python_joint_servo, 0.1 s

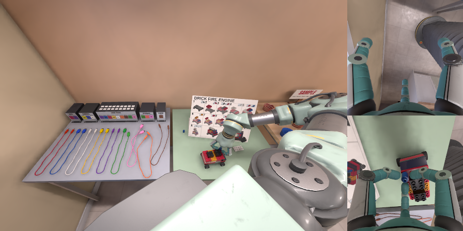R joints 73 90 -115 124 -136 68 91, 245 -459 89, -1 -2 -100, -39 92 -2, 23, tips 0 -20 132, 17 9 133, -17 10 132. L joints 128 86 -94 130 -127 151 -88, 269 408 429, 0 0 -100, 25 -97 0, 142, tips 0 82 147, 71 -41 147, -71 -41 147. Torso joints 465. Base. Head -31 45. Camera 93 -42 723, 60 -36 -71, -51 -86 0
right.servo_j([1.279, 1.578, -2.006, 2.164, -2.370, 1.182, 1.586])
right.gripper.move(0.023)
right.move_thumb(0.000, -0.020, 0.132)
right.move_index(0.017, 0.009, 0.133)
right.move_middle(-0.017, 0.010, 0.132)
left.servo_j([2.233, 1.504, -1.635, 2.274, -2.216, 2.629, -1.539])
left.gripper.move(0.142)
left.move_thumb(0.000, 0.082, 0.147)
left.move_index(0.071, -0.041, 0.147)
left.move_middle(-0.071, -0.041, 0.147)
torso.move(0.465)
base.move(0.000, 0.000, 0.000)
head.move(-0.540, 0.787)

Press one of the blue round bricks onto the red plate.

right.servo_j([1.294, 1.601, -1.983, 2.187, -2.360, 1.223, 1.555])
right.gripper.move(0.024)
right.move_thumb(0.000, -0.019, 0.133)
right.move_index(0.017, 0.010, 0.133)
right.move_middle(-0.018, 0.010, 0.132)
